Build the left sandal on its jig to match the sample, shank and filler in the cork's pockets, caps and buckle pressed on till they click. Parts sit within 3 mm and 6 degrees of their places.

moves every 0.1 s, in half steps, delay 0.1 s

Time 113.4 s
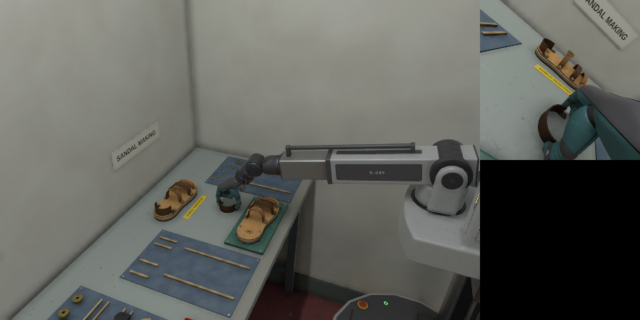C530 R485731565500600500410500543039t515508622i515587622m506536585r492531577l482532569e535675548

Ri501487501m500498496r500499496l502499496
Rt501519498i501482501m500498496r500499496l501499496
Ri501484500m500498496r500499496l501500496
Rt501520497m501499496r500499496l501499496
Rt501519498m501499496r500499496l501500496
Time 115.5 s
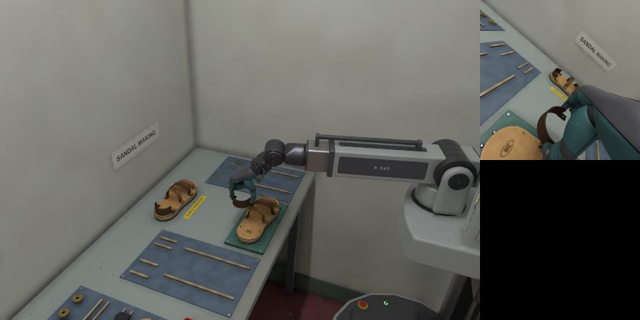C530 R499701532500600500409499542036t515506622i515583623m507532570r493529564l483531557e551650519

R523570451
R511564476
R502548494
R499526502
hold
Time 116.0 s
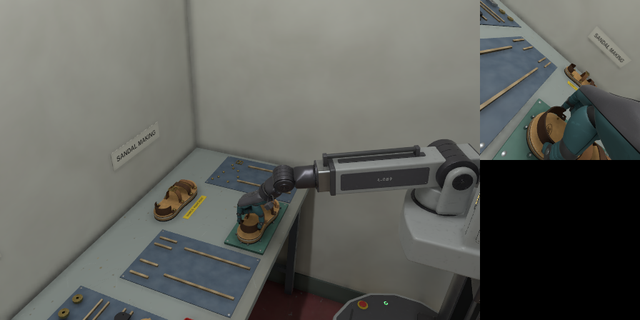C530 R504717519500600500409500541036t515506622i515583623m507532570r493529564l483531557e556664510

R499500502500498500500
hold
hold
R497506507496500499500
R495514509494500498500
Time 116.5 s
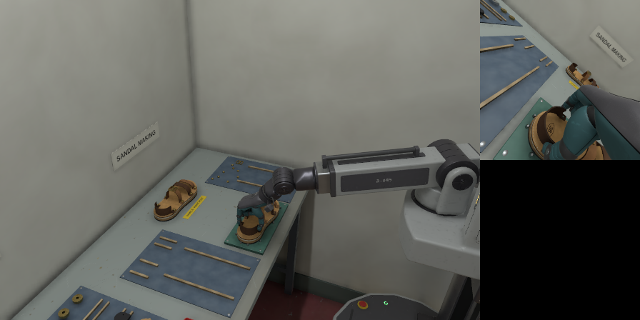C530 R504718519500600500408500540036t515506622i515583623m507532570r493529564l483531557e556664510

R495514507
R499512504
R499508504500498500500
R497504503500496500500
R497502501
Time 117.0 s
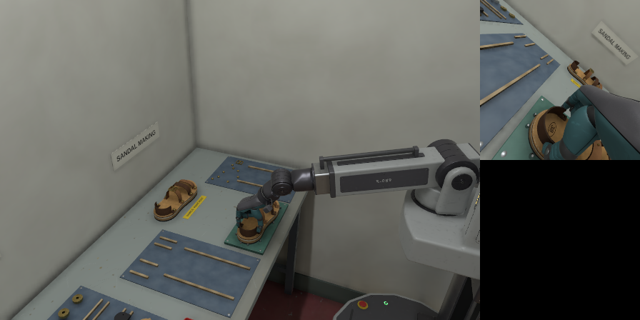C530 R504721520501600498408501539036t515506622i515583623m507532570r493529564l483531557e555666512

R500502500500502500500
R502502501500506500500
R503504503500506500500
R502504505498500499500
R500504506
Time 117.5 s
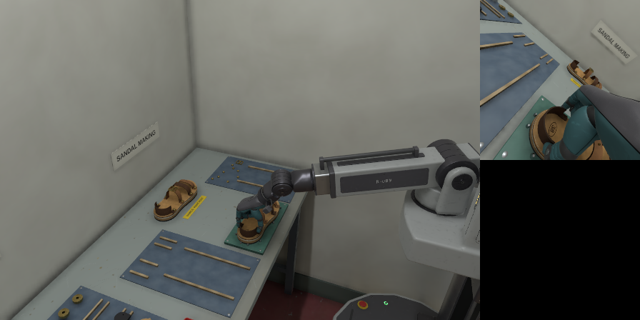C530 R504721520501600498409501541036t514506622i515582623m507532570r493529564l483531557e555666511

R499504504500498500500
R497506501
hold
hold
Rt501515499i501491500
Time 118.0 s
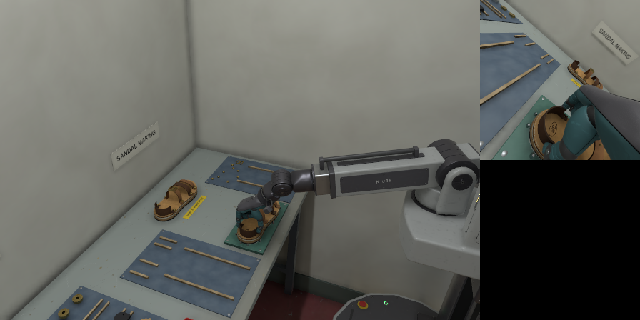C530 R504721520501600498408501540036t515506622i515582623m507532570r493529564l483531557e555666511

R499504502t500505500i500497500r500500499l501500500
Rt500499500i500499500r500500501l500500501
Ri499500500r499500500l500500501
Rt500499500i500500501r500500499l500500501
Rt500499500i501500500r500500499l500500499
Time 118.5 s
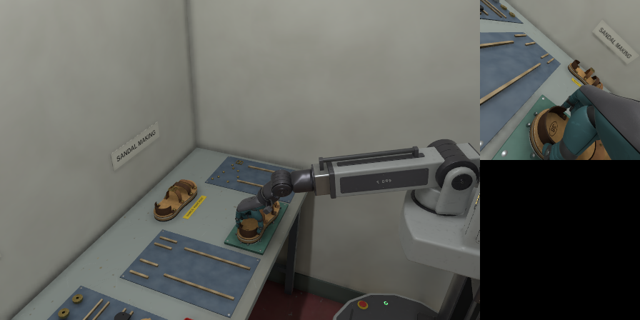C530 R504722520501600498408502540039t514505623i514585623m507532570r492529565l483531557e555667511

Rt501497500i501501500l501500500
Rt501496499i501505499m500501505r500500503l500500504
Ri500507499m499502509r499501506
Rt500500499l499501507
R499498502t500502500m499503509l500500507
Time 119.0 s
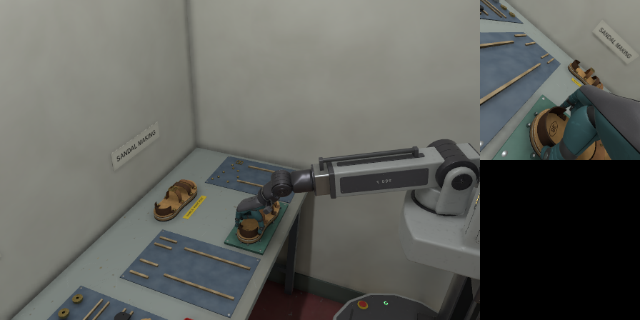C530 R504722520501600498408502540047t515500622i515591622m507534576r492529568l483531560e555667511

R499486502m500502508r500501503l500501508
R499470502m500502507r500501503
R499456502r500501503
R499448502m500500502r499501503
R501456503m500500501r499501503l500501502
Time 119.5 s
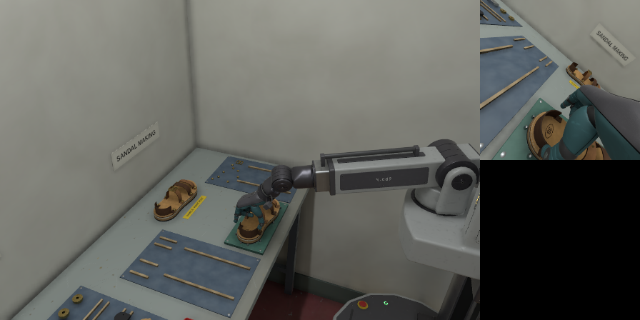C530 R504714520501600498408502540047t515502622i515593622m506536586r492531575l482532568e555659511

R501468503m500500501l500501502
R499482504
Rr500500501
Rl501500501
hold
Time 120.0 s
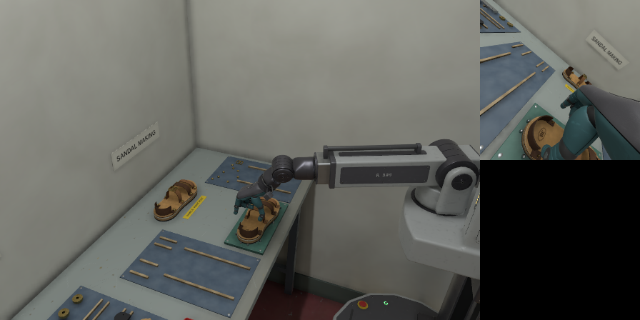C530 R504708520501600498408502540047t515502622i515593622m506536587r491532578l481532570e555656511

R499500502
Rt500499501i500501500
Rt500495501i500505499
Rt500491501i500509498
Rt500490499i500509497
Rt500492499
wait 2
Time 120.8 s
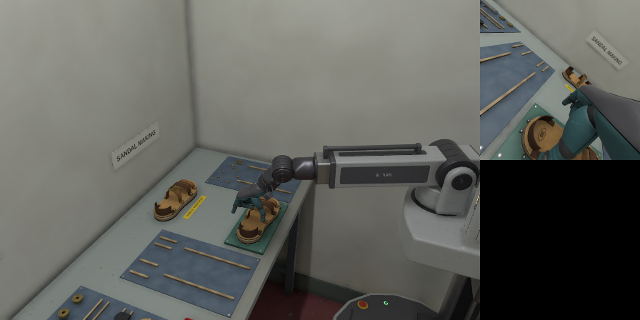C530 R504708520501600498408502540064t515491622i515603619m506536587r491532578l482532570e555656511

hold
R497496525t500502500i500498501
R494492549500502500500t500506500i500495501
R489492575500504500500t500509500i500492502
R487494598500506500500t500511500i500491502
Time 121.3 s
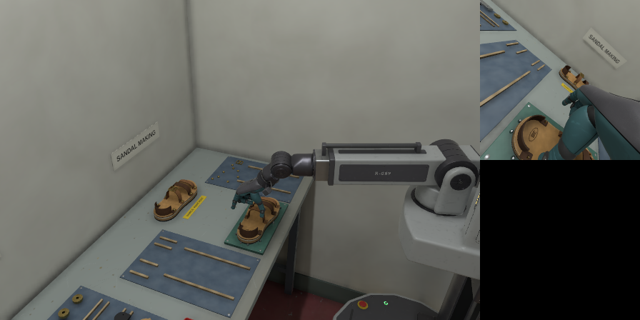C530 R503707529501600498409502541057t515495622i515598620m506536587r491532578l482532570e554655519

R486496612500508500500t500510498i500493502
R484496618502508501500t500511491i500492497
R485498620502506501500t500511487i500491491
R485498620502506501500t500509488i500489486
R485500620502508501500t501509491i501490486
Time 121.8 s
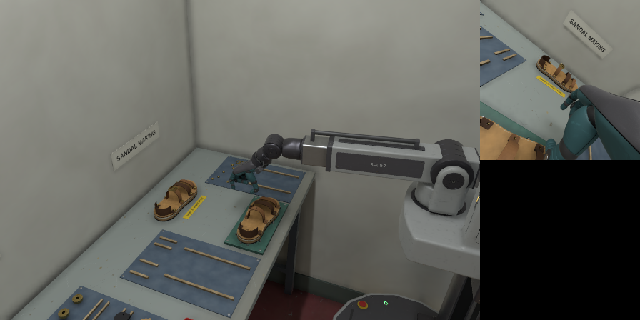C530 R500706561500600497412502547033t516512610i515584614m506536587r491532578l482532570e549654544

R485500620503508499500t501509494i501490491
R485500620503506499500t502510496i502490496
R483500620502506501500t501511498i501491499
R484500618502508501500t500511499i501490500
R486500618502508501500t500510499
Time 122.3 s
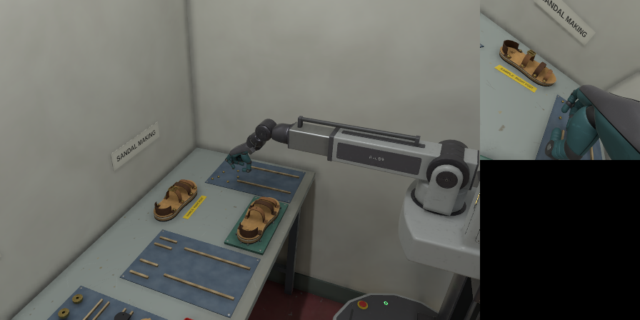C530 R496706595501600498415502553010t517527604i517569605m506536587r491532578l482532570e543654571

R486502618502506501500i501495499
R485506620502506501500t501500500i500499499
R484512618502508501500t500495499i501495498m500500499r500499498l501500499
R484520616502508501500t500495500i500499500m500500501r500499500l501500500
R486532612502506501500t499500500i500498500m500500501
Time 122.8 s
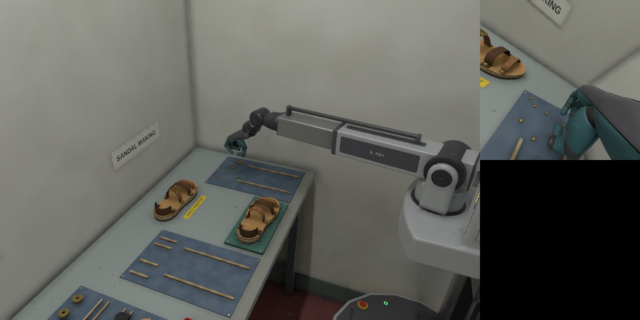C530 R493708624500600498418501557005t518530604i518563604m506536586r491532578l482532570e538655594

R487548602502506501500t500504500m500500501
R490566579502508501500i500499500
R492578555t501502499i501497499m500500499r500500499
R494570528502504501500t500500501i500499500
R497552507502504501500t500501500i500499499
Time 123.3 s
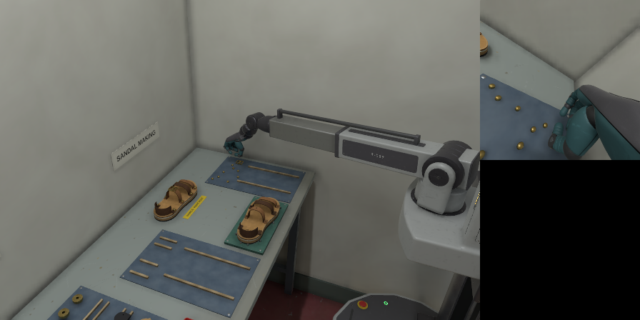C530 R491726647500600499422501562001t518533603i519561604m506536587r491531578l482532570e533672616

R500528500i500501500
Rt500501500
hold
hold
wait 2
R499500497
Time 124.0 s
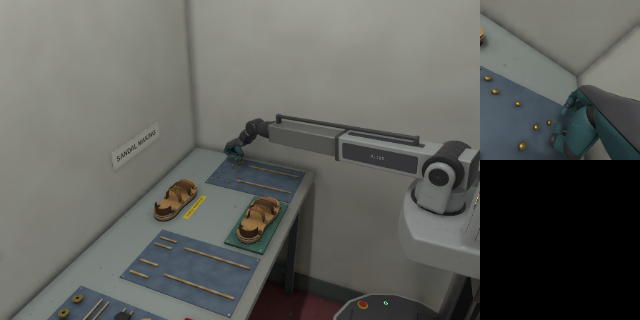C530 R491730647500600499422500563000t518534604i519562604m506536586r491531578l482532570e533675616

hold
hold
hold
R496514499
R493526497
R494528498
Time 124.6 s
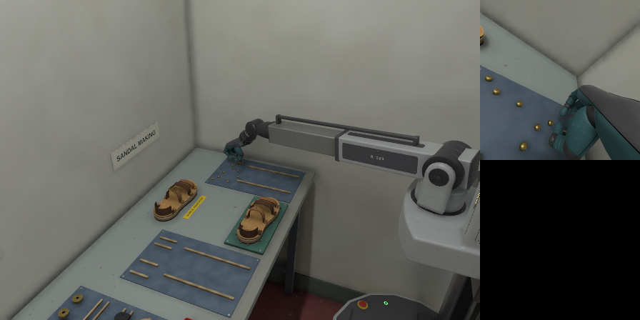C530 R490732647500600499422500563000t518534604i519562604m506536586r491531578l482532570e532678615

R498524499t500502500i500499500
R500516500t500505500i500496500
R500510500
R500506500i500496499
Rt500501500i501495499
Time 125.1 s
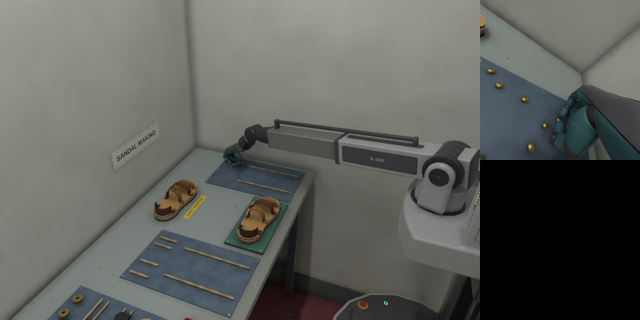C530 R490737646500600499422500563000t517538604i519559604m506536586r491531578l482532570e532681615

Rt500499499i500498499
R499502502501500498500t501501498i501497498m500498496r500499496l501500497
Rl502499496
Rt501504498i501497498m500498496r500499496
Rm500498496r500499496l501499496
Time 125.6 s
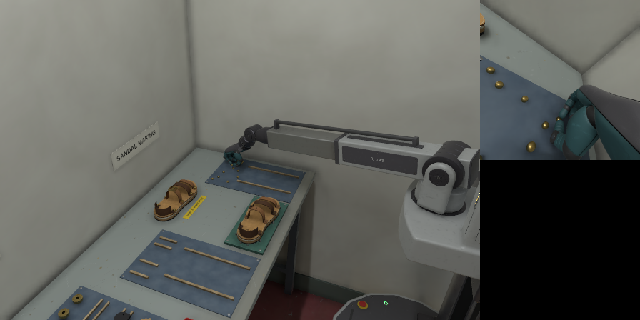C530 R490737647501600500422501563000t518537603i520557603m506535584r491531576l482532568e531681615

Ri500497499m500498496r500499496l501499496
R500500500m500499496r500499496
R500488500500502500500m500499496r500499496l501500497
R500474500500504500500t500503499m500499496r500499496
R498452499500510500500
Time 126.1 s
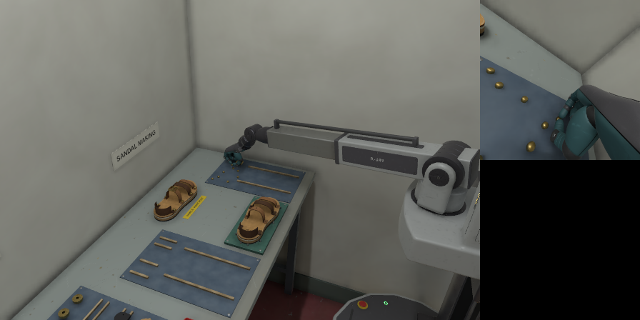C530 R490735647501600500423501564000t518538603i519556603m507533578r492529571l483530562e531679615

R502436494500518500500t500504498i501496498m500500497r500500496l500501498
R516430470500526500500
R530430443500532500500
R543454418500534500500m500500498r500500497
R553480404500536500500
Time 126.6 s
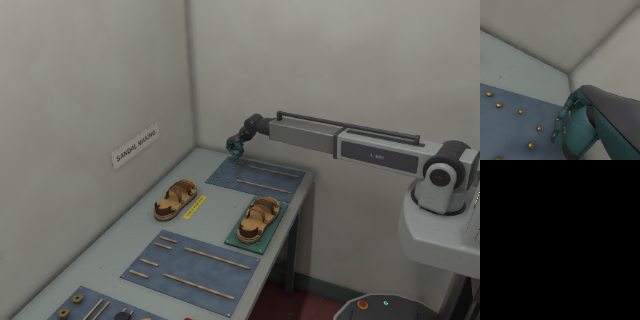C530 R494718637500600500439500579000t518538604i520556603m507532574r492529567l483531559e534664599

R556496397500536500500
R554502394499536497500
R557502393499536497500
R556502395498534499500
R556504395498534499500
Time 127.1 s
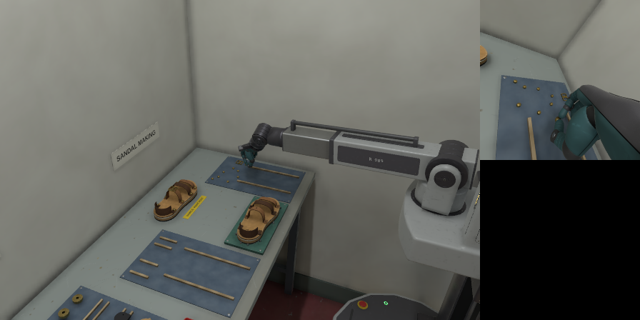C530 R508716611500600500467500594000t518538604i520556603m507532573r492529566l483531558e542663573

R554504394499536497500
R554502394499536497500
R556502395497536497500
R556502395496536499500
R554504396498534499500
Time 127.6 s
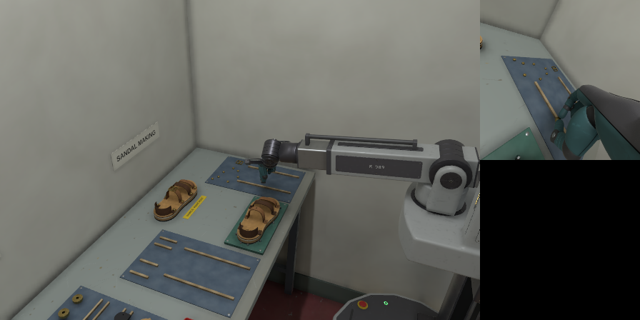C530 R523716582499600500500500600000t518538604i520556603m507532573r492529566l483531558e550663545

R551506404499532497500
R546512412497530497500
R535520436497524497500
R520524463496516499500
R508516484496508499500
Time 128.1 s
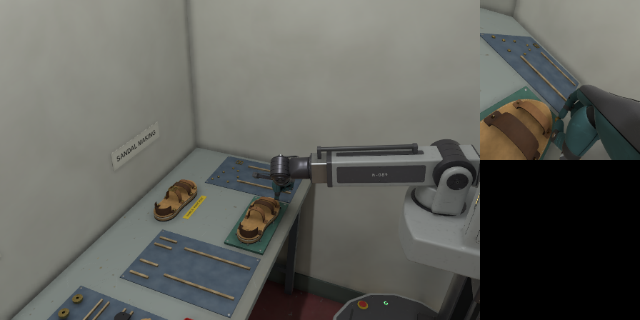C530 R535718557499600501529499596000t518538604i520556603m507532573r492529566l483531558e555664524

R501506496
hold
hold
Rt500505497i500497499r500501498
hold
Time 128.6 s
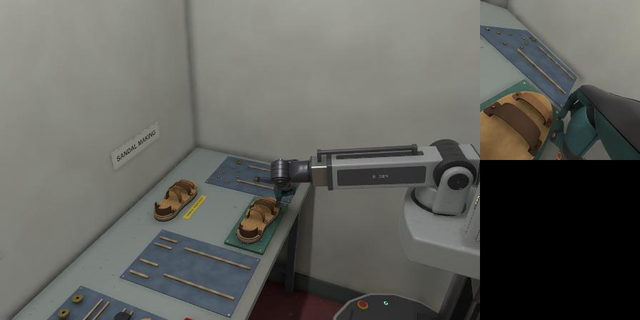C530 R536720555500600500532500595000t518538604i519556603m507532573r492529566l483531558e555666523

R499502502
R499502504
hold
hold
hold
R497514501
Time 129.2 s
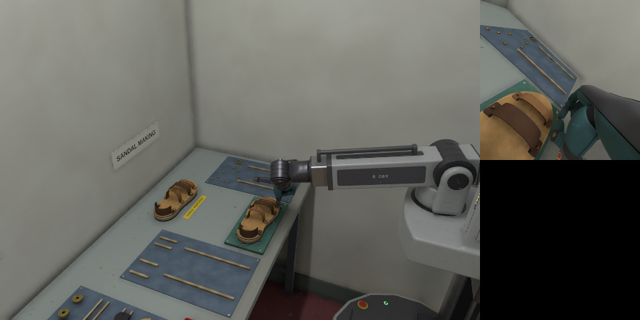C530 R536721555500600500532500595000t518539603i519557604m507532573r492530566l483531558e555666523

R495526502
R495524502
R497520503
R499516502
R499512502t500503498
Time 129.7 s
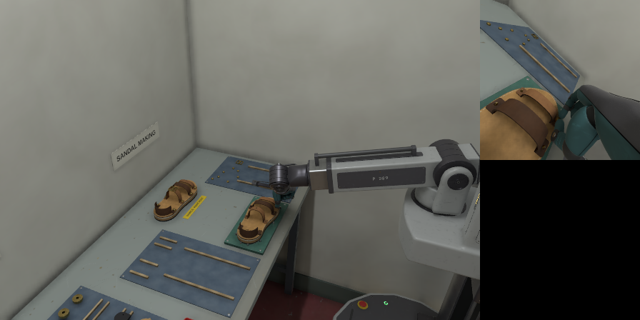C530 R535726555500600500532500595000t518539603i519557604m507532573r492530566l483531558e554671523

R499506502t500501499i500499499r500500499
R499504502t500499500i500501500r500500499l500500499
Rr499500500l499500500
Rt500499500i500502501r499500500l500500501
Rt500498500r500500501l500500501
